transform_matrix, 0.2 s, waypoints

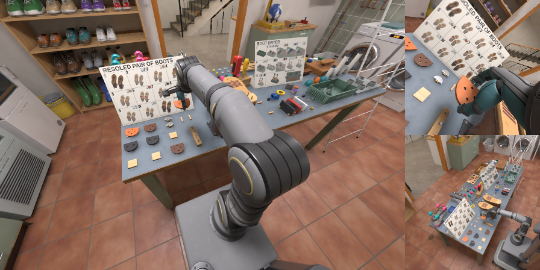R 490 31 195, 2 0 -100, 100 -4 2, 51, tips 13 7 105, 17 70 105, 4 70 105. Base. Head -22 50. Camera 11 130 553, 60 -24 -77, -37 -93 0
matrix: 0.040 0.999 0.022 0.490 0.999 -0.040 0.000 0.031 0.001 0.022 -1.000 0.195; gripper: 0.051; thumb: 0.013 0.007 0.105; index: 0.017 0.070 0.105; middle: 0.004 0.070 0.105
base: 0.000 0.000 0.000
head: -0.382 0.872

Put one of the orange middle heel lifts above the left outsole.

matrix: 0.031 0.999 0.021 0.470 1.000 -0.031 -0.004 -0.027 -0.004 0.021 -1.000 0.218; gripper: 0.036; thumb: 0.015 0.036 0.100; index: 0.017 0.050 0.102; middle: 0.003 0.060 0.103
head: -0.382 0.871
